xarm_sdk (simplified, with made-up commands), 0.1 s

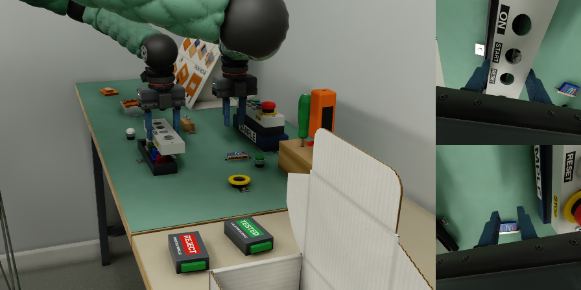R 729 -267 78, 0 0 -100, 93 -37 0, 30. L 536 -210 70, 0 0 -100, 93 -37 1, 58. Base. Camera -188 -1269 498, 61 71 -34, 76 -65 0
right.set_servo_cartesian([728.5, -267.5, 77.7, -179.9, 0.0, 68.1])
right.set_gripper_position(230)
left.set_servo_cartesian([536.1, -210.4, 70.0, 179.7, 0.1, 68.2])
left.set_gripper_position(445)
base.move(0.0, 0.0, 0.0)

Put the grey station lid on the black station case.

right.set_servo_cartesian([728.6, -267.7, 77.6, -179.9, 0.0, 68.1])
left.set_servo_cartesian([518.8, -203.5, 60.5, 179.9, 0.0, 68.2])
left.set_gripper_position(366)
base.move(0.0, 0.1, 0.0)
